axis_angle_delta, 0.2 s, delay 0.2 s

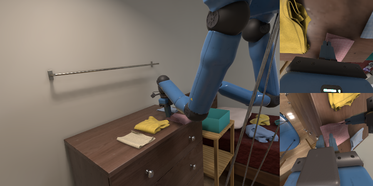R 349 -37 240, 57 10 -82, 82 -13 55, 20. L 489 -25 225, 0 -13 -99, 0 -99 13, 2. Base. Camera -78 763 558, 70 -69 -18, -71 -70 -10

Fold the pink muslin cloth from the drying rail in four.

right position: 0.0 0.0 0.0
left position: 0.5 -1.0 0.6; rotation: 0.99 0.06 -0.12 3.8; gripper: 0.0
base: 0.0 0.0 0.0
